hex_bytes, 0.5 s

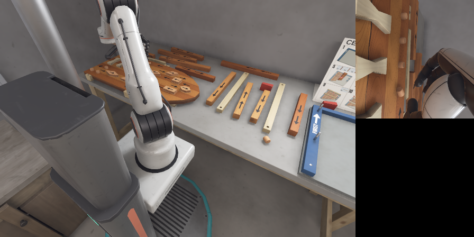R -182 472 1047, 72 69 9, -12 -1 99, 16, tips 24 40 154, 24 93 157, 9 62 105, -14 57 94, -30 56 84. Base. Camera 1409, -1 69 73, 100 1 0

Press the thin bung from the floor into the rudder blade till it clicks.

847800840800800800E17800800800800800800800800800800800800800800800800800800
